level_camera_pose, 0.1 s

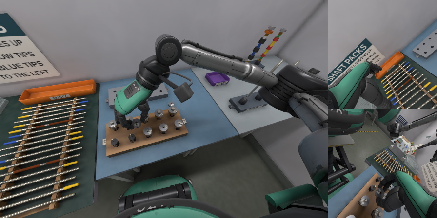R -76 303 168, 0 100 -1, -89 -1 -46, 21, tips 15 27 124, 24 64 126, 6 63 125, -10 43 55, -22 42 51. L -438 175 167, 0 100 0, 18 0 -98, 96, tips 15 12 123, 21 -106 124, 4 -106 125, -13 -107 122, -28 -104 102. Camera 421, 3 81 59, 100 -4 0
R481576292500600499411499454021t500500500i500500500m500500500r500500500l500500500 L390544292500600500518500402096t500500500i500500500m500500500r500500500l500500500

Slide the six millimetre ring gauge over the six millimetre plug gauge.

R477579287499600499411499454007t501511497i499493498m500495498
